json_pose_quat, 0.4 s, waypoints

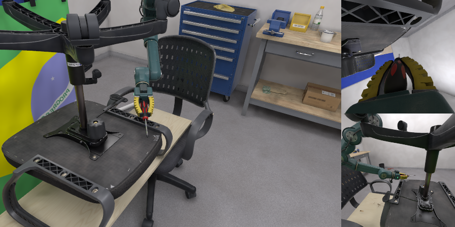R 77 -207 840, 55 -75 -35, 81 59 0, 17. Base. Camera 529 -955 1425, -34 76 -55, 89 45 7
{"arm": {"position": [0.077, -0.207, 0.840], "rotation": [0.508, 0.373, 0.733, -0.256], "gripper": 0.017}, "base": [0.000, 0.000, 0.000]}

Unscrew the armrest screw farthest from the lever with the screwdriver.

{"arm": {"position": [0.095, -0.223, 0.860], "rotation": [0.394, 0.396, 0.807, -0.192], "gripper": 0.001}}
